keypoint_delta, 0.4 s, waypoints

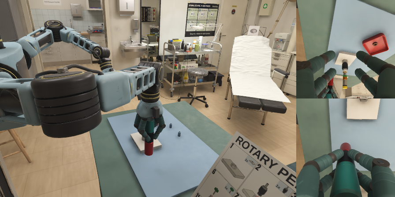R 10 380 540, 0 100 0, 90 0 44, 6, tips 19 -11 131, 19 11 131, -19 13 131, -19 -12 131. L -161 373 873, 33 87 -37, 75 0 67, 36, tips 19 26 131, 19 -26 131, -19 -26 131, -19 26 131. Base. Camera 1407, 1 41 91, 100 -2 0

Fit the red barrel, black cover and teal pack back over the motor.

R489393620508500499492500500t500503499i500495498m500494498r500506498 L500500501503500502496500496i500500500m500500500r500500500 B500500500
